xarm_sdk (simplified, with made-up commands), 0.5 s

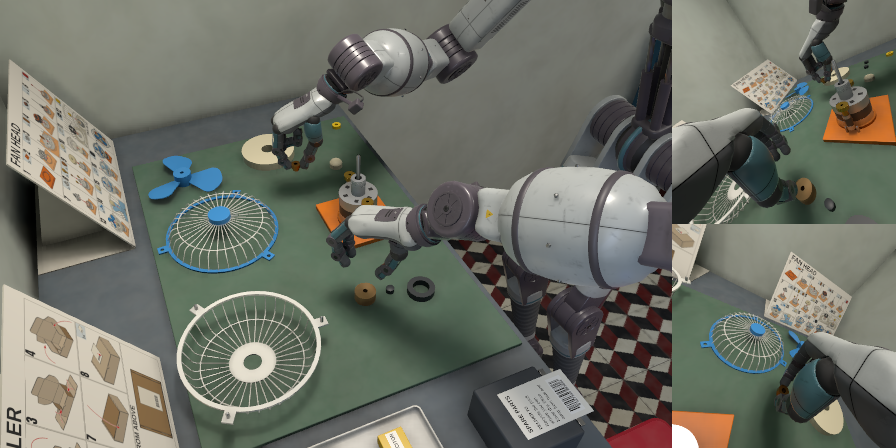R 638 -260 103, 5 -2 -100, 93 -37 6, 3, tips 21 42 153, 24 77 154, 9 55 79. L 632 72 104, 14 -16 -98, -65 73 -21, 44, tips 21 -26 153, 34 -90 154, 9 -90 154. Base. Camera 943 701 844, -28 -68 -68, -92 40 -2
right.set_servo_cartesian([638.4, -259.5, 102.6, 176.8, -0.2, 68.3])
right.set_gripper_position(24)
right.move_thumb(21.3, 42.1, 152.5)
right.move_index(23.8, 76.5, 154.0)
right.move_middle(9.1, 55.3, 78.9)
left.set_servo_cartesian([632.0, 72.3, 103.7, -167.8, 0.2, -138.2])
left.set_gripper_position(313)
left.move_thumb(21.2, -25.9, 153.4)
left.move_index(34.0, -90.0, 154.3)
left.move_middle(8.8, -90.2, 154.2)
base.move(0.0, 0.0, 0.0)

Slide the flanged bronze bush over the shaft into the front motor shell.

right.set_servo_cartesian([600.0, -200.8, 161.9, 177.4, -0.6, 91.2])
right.set_gripper_position(0)
right.move_thumb(22.5, 52.7, 149.4)
right.move_index(25.4, 65.7, 150.7)
right.move_middle(9.1, 55.5, 78.9)
left.set_servo_cartesian([632.1, 72.1, 103.3, -167.8, 0.1, -138.2])
left.set_gripper_position(312)
left.move_thumb(21.1, -25.9, 153.4)
left.move_middle(8.8, -90.1, 154.2)
base.move(0.0, 0.1, 0.0)
